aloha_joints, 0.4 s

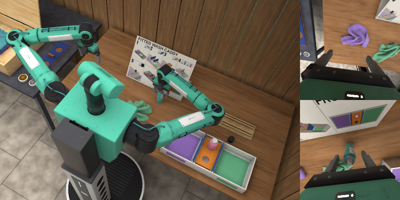R joints 79 38 -87 110 81 -90 73, 525 -132 97, -1 0 -100, 0 -100 0, 72. L joints 109 69 -93 128 105 -98 59, 425 312 274, -1 0 -100, -1 -100 0, 110. Torso joints 617. Base. Camera -450 -455 1562, 51 21 -84, 46 -89 6
[1.905, 1.210, -1.615, 2.238, 1.834, -1.711, 1.035, 1.00, 1.376, 0.657, -1.520, 1.924, 1.409, -1.566, 1.269, 0.66, 0.617, 0.000, 0.000, 0.000]

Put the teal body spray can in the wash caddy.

[1.907, 1.210, -1.614, 2.237, 1.837, -1.713, 1.035, 1.00, 1.372, 0.654, -1.534, 1.918, 1.399, -1.551, 1.268, 0.66, 0.616, 0.000, 0.000, 0.000]
